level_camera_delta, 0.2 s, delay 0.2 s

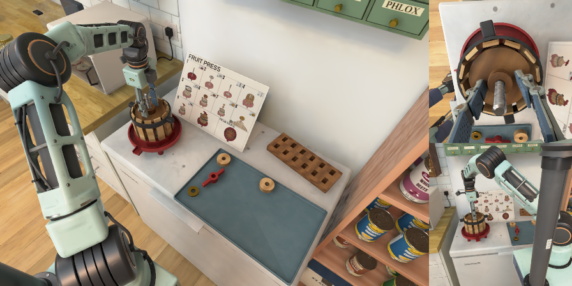R -237 639 708, 0 100 0, 41 0 91, 55. Base. Camera 815, 1 77 64, 100 -1 0

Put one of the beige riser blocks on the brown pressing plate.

R502483499 B500500500
